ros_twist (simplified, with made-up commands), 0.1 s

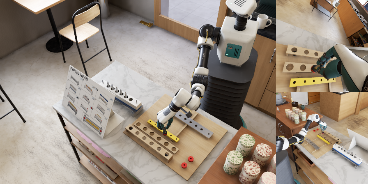R 687 -234 937, 1 0 -100, 73 -69 1, 4, tips 14 35 125, 24 54 126, 7 55 125, -10 42 57, -21 41 52. Base. Camera 1520 45 2160, -61 -32 -73, -40 91 -6

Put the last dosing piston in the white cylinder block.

twist: {linear: {x: -0.108, y: -0.197, z: 0.061}, angular: {x: 0.01, y: -0.02, z: 0.06}}
gripper: {position: 0.000}
thumb: {thumb_x: 0.005, thumb_y: 0.010, thumb_z: 0.000}
index: {index_x: 0.000, index_y: 0.000, index_z: 0.000}
middle: {middle_x: -0.007, middle_y: -0.012, middle_z: -0.001}
ring: {ring_x: 0.000, ring_y: 0.000, ring_z: 0.000}
little: {little_x: 0.000, little_y: 0.000, little_z: 0.000}
cmd_vel: {linear: {x: 0.000, y: 0.000}, angular: {z: 0.00}}
